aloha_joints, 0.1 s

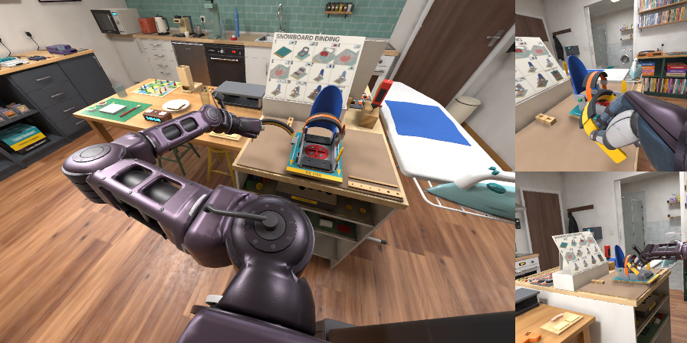R joints 89 8 95 106 51 33 -74, 186 -621 169, -7 -75 -66, -100 1 9, 0, tips 13 33 104, 17 45 105, 5 43 105, -9 36 47, -18 35 43. Torso joints 650. Base. Head -78 46. Camera 67 -82 512, 14 -68 -72, -98 -20 0
[1.549, 0.134, 1.661, 1.851, 0.895, 0.574, -1.286, 0.00, 0.013, 0.033, 0.104, 0.017, 0.045, 0.105, 0.005, 0.043, 0.105, -0.009, 0.036, 0.047, -0.018, 0.035, 0.043, 0.650, 0.000, 0.000, 0.000, -1.365, 0.804]

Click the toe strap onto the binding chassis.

[1.461, 0.137, 1.653, 1.899, 0.948, 0.542, -1.159, 0.00, 0.010, 0.056, 0.094, 0.016, 0.030, 0.097, 0.004, 0.031, 0.097, -0.009, 0.036, 0.047, -0.018, 0.035, 0.042, 0.650, 0.000, 0.000, 0.000, -1.364, 0.804]
